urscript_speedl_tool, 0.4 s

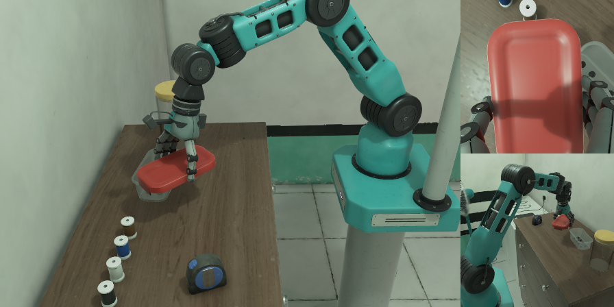R -136 536 823, -22 96 -16, -61 0 79, 93, tips 0 -55 123, 19 53 124, 0 53 123, -19 53 123. Camera 1607, -2 53 85, 100 3 0

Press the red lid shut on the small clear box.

speedl(in_tool([-0.020, 0.149, -0.004, 0.15, 0.11, -0.68]), a=5)
rq_move(66)
set_thumb([0.000, 0.000, 0.000])
set_index([0.000, 0.000, 0.000])
set_middle([0.000, 0.000, 0.000])
set_ring([0.000, 0.000, 0.000])
